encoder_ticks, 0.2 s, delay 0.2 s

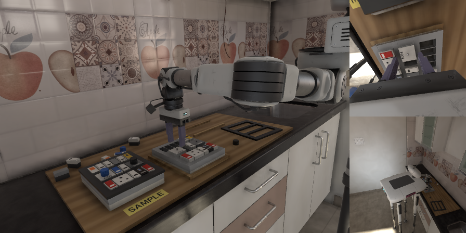R joints -80 99 89 114 81 87 -108, 653 173 919, -1 0 -100, 96 -26 -1, 52. Torso joints 617. Base. Camera 223 789 1219, 55 -79 -27, -83 -55 -7
1138,3176,3063,3343,2968,3043,814,52,617,0,0,2048

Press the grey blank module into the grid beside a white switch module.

1137,3194,3037,3337,2942,3060,819,52,617,0,0,2048
